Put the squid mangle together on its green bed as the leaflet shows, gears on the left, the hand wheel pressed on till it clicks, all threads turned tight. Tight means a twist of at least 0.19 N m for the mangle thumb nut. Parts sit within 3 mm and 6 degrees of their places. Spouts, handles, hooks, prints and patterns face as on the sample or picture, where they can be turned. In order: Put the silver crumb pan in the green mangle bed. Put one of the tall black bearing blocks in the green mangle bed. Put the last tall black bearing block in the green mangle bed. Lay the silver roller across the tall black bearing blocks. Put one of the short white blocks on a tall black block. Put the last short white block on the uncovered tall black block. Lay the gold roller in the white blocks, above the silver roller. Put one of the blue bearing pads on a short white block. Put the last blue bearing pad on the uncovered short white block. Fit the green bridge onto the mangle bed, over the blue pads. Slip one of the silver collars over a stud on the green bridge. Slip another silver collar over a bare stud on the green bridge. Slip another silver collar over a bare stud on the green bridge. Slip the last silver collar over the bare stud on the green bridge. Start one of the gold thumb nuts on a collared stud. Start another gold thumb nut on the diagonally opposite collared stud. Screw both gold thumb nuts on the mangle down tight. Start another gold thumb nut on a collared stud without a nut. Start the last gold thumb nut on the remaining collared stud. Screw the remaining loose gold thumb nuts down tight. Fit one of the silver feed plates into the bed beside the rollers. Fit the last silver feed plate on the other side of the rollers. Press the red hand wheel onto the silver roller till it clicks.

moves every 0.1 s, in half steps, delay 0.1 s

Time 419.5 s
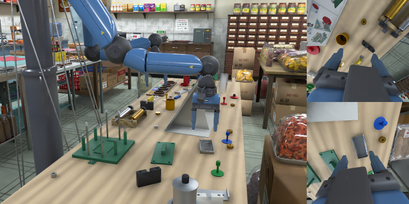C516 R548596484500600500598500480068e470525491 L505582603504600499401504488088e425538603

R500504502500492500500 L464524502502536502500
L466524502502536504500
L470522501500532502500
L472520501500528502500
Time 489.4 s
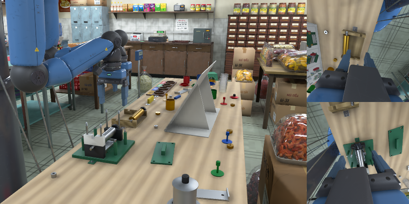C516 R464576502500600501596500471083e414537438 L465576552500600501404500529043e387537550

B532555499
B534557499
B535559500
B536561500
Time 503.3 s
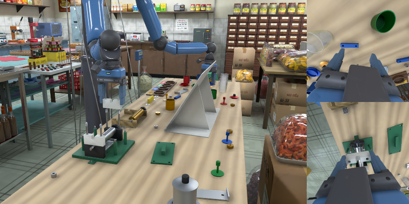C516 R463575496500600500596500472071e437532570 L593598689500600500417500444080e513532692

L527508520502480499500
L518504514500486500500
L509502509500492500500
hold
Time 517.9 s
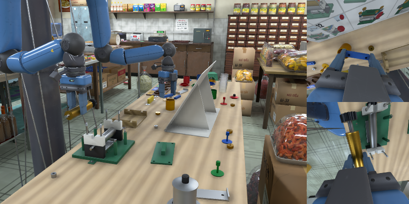C516 R436577473500600499596500471031e365536506 L520592589500600500426500433071e440538591

hold
hold
hold
hold
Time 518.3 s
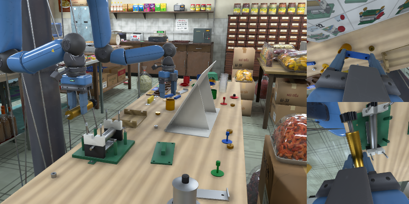C516 R436577474499600499596500471031e365536506 L520593589500600500426500433071e440538591

hold
hold
hold
hold
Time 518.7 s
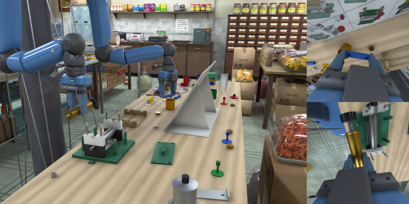C516 R436577474500600499596500471031e365536506 L520593589500600500426500433071e440538591

hold
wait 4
R518496504502498499500
R539498506
R568498507502500499500
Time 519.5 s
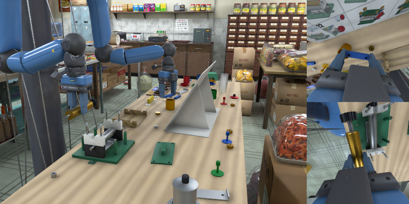C516 R437577475500600500596500472031e366536506 L520593589500600500426500433071e440538591

R586502508503500498500
R576522508
R552542506
R524546505
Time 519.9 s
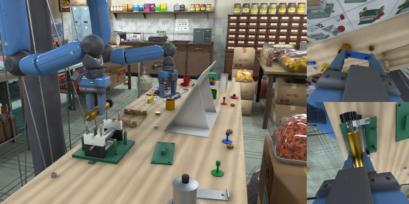C516 R453580476500600501596500472031e378538500 L520593589500600500426500433071e440538591

R504538502
R496520501
hold
hold
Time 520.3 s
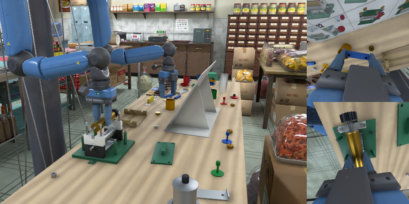C516 R456589477501600501596500472031e380538500 L520593589500600500426500433071e440538591

hold
hold
hold
hold
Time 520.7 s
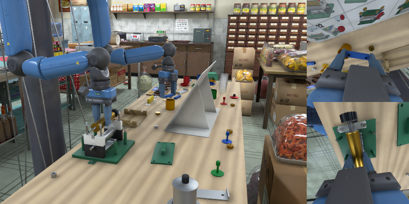C516 R456589477501600501596500472031e380538500 L520593589500600500426500433071e440538591

hold
hold
hold
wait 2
R500496500
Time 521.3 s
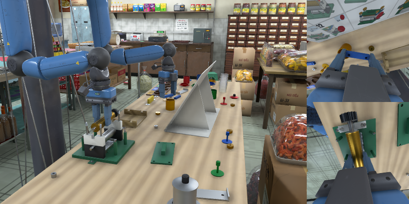C516 R456589477501600501596500472031e380538500 L520593589500600500426500433071e440538591

hold
R500496500
hold
hold
hold
hold
R500496500
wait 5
R498504501
R498512501
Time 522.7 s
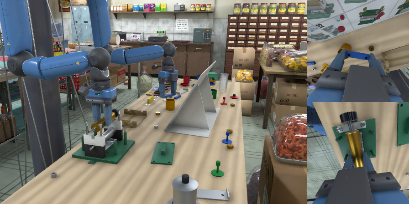C516 R456589476501600501596500472031e380538499 L520593589500600500426500433071e440538591

R498514501
R500512500
hold
R500498500
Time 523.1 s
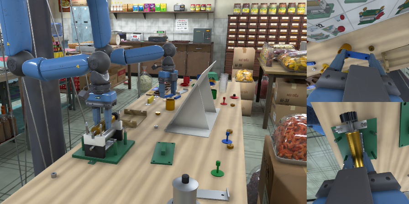C516 R456592476501600501596500472031e380538500 L520593589500600500426500433071e440538591

hold
hold
R500504503
R500510503
R498512501
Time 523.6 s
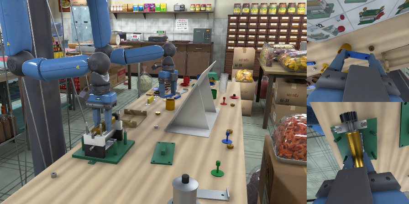C516 R456593476501600501596499472031e379538500 L520593589500600500426500433071e440538591

R500508500
R500504500
hold
hold
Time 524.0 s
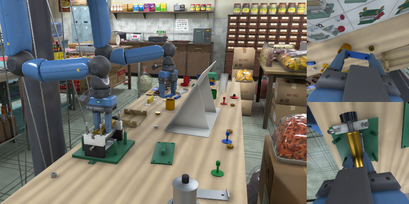C516 R456596476501600500596500472031e379538500 L520593589500600500426500433071e440538591

R498500501501500502512
hold
R500498500
hold
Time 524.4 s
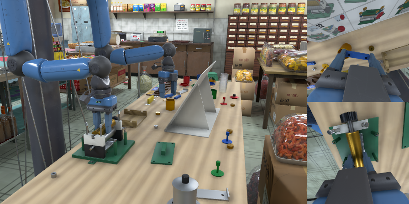C516 R456596476500600500596500472031e380538500 L520593589500600500426500433071e440538591

hold
hold
hold
hold
R498480501 L490496483500506500500
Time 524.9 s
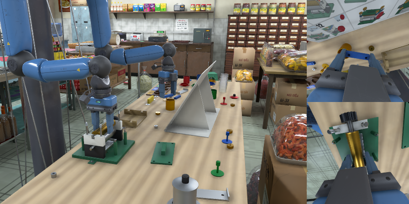C516 R456596476500600501596500472043e380538499 L520593589500600500426500433071e440538591

R500454500 L476492461500512500500
R501426494 L460488435500520500500
R504412485 L448484417500526500500
R514434452 L442482408500528500500
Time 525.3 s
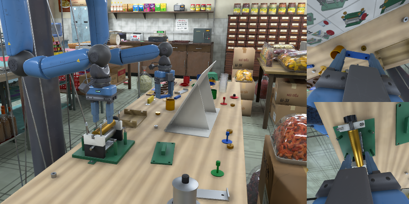C516 R457584476500600501596500472043e381538499 L514591579500600500418501442071e436538591

R527468415 L440482405498530501500
R534488398 L442482406498530501500
R534494398 L444484405498530501500
R526496421 L444484405498528501500
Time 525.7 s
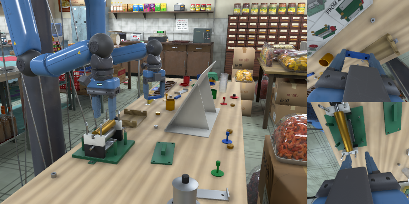C516 R462577458500600501596500472043e392537494 L501587558501600501408501462071e430538594

R518498447 L441482407498528501500
R508498474 L441480407498530501500
R500498493 L441482407498530501500
L441482407498530501500
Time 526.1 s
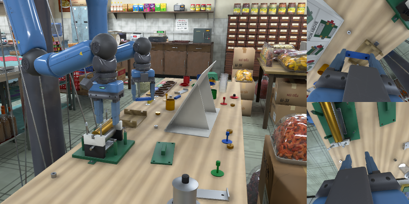C516 R466577448500600501596501472043e399535488 L489583538501600500401501483071e433538595

L442482406498530501500
L443482403500528503500
L443482403500528503500
L445482409500528500500
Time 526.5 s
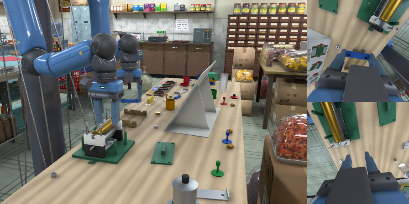C516 R465576448500600501596500472043e399535488 L476579517500600500400500505071e438538588

L448484414500526500500
L456486428498522501500
L465488443498518501500
L477492462498512501500
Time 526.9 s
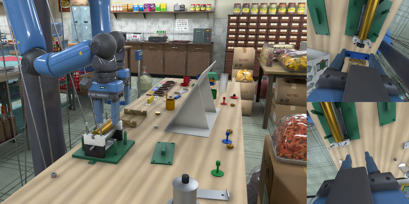C516 R465577448500600501596500472043e399535488 L466577502501600500402501522071e442536576

L486494478500508500500
L494496489
hold
hold
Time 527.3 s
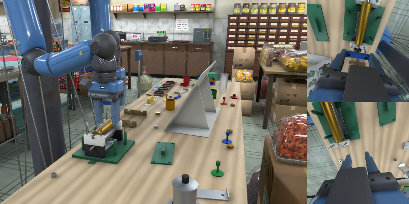C516 R465577448500600501596500472043e399535488 L463575496501600500404500528071e442535571

hold
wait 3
L498512501
L497522502500500503500
L497526502
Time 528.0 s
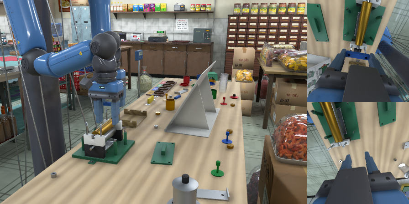C516 R465577448500600501596500472043e399535488 L462577496500600500404500528071e442535571

L498526501
L500524500
L500518500
L500514500
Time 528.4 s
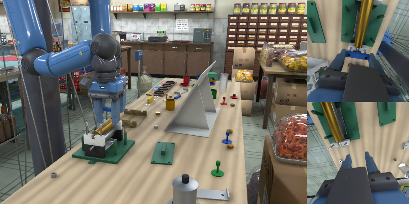C516 R465576448500600501596500472043e399535488 L462583496499600500404499528071e442536572

L500512500
L500508500
hold
hold
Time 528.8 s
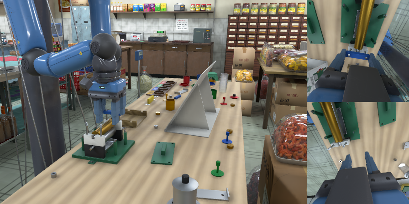C516 R465577448500600501596500472043e399535488 L462585496499600500404499528071e442536573

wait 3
L497498500
hold
hold
L498514501
L498528501
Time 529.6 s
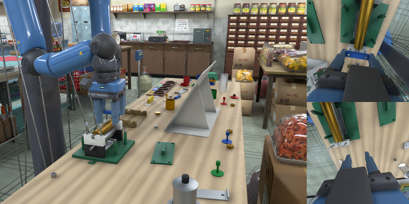C516 R465577448500600501596500472043e399535488 L462585496499600500404499528071e441536573

L498530501
L498526501
L498516501
hold
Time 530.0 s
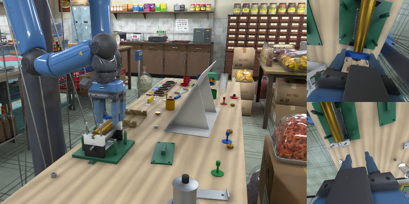C516 R465577448500600501596500472043e399535488 L462590496499600500404499528071e441536573

hold
L498502501500500500512
L498500501
hold
hold
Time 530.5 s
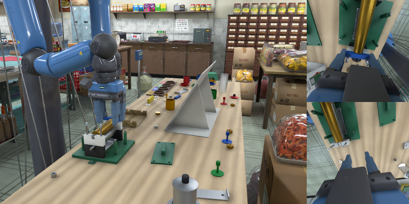C516 R465577448500600501596500472043e399535488 L462591496500600500404500528071e441536574

hold
hold
hold
hold
R516500511 L502484499
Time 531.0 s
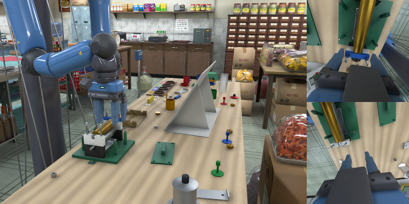C516 R465576448500600501596500472043e399535488 L462591497500600500404500528083e441536574

R536500525 L501466502
R560500540 L506444508
R578500554 L512434519
R587498560 L527452543
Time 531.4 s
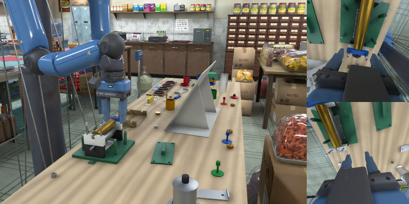C516 R473577453500600501596500472043e403534488 L462584497500600500404500528083e441536574

R584498560 L543480565
R566498548 L550500577
R545498531 L546508575
R521498515 L533508555
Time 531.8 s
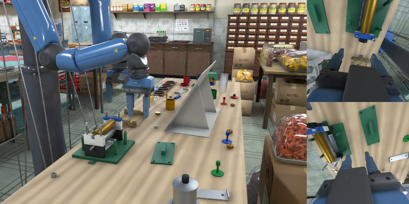C516 R490577465499600501596501472043e415530488 L471578509499600499404500528083e441537581

L521504535
R499500498 L509502516
hold
L502500499
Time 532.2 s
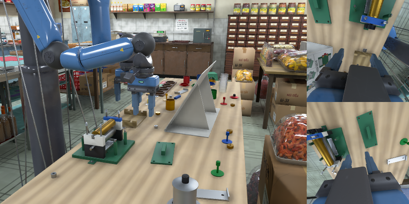C516 R493576467500600501596500472043e417529489 L476579518500600500404500528083e439538587

hold
hold
hold
R497504500 L498504501
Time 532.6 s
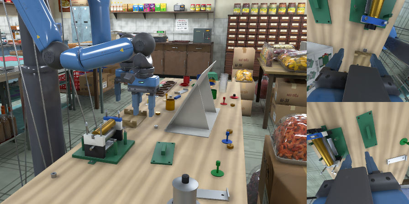C516 R493576467500600501596500472043e417529489 L476579518500600500404500528083e439538587

R497516500e497518500 L497516500e502518499
R500534500e500536500 L499534498e502536499
R502546499e500544500 L500546500e502544499
R502548499e500542500 L503548500e500542500
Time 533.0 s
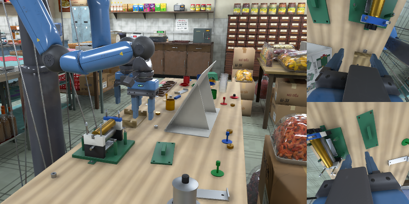C516 R493581467500600501596500472043e417533489 L476584518500600500404500528083e439541587

R500546500e498542501 L501546502e500540500
R498536501e500542500 L500536500e502540499
R498518501e500532500 L497518500e502532496
R500504500 L499504498
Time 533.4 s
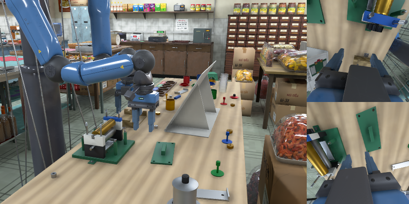C516 R493591467500600501596500472043e417542489 L476594518500600500404500528083e439551587

L500500500
hold
hold
R501500502500500500493 L501500504500500500497
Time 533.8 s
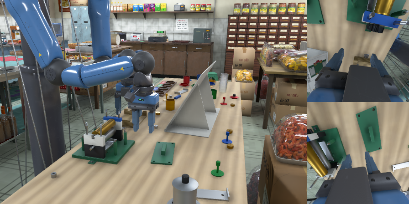C516 R493591467500600501596500472043e417544489 L476594518500600500404500528083e439552587

R514500502500498500500 L509500518500496500500
R531500505500494500500 L523500538500488500500
R548500507500488500500 L540500565500482500500
R562500509499484498500 L552502586501476502500
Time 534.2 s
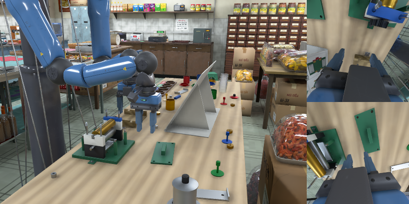C516 R496591467500600501597500474036e420543488 L478594522500600500403500524080e438552589

R559500509499486498500 L555500594500474500500
R545500507500490500500 L556500595502474499500
R528500504500492500500 L556500595502474499500
R517498502 L558500594502472499500
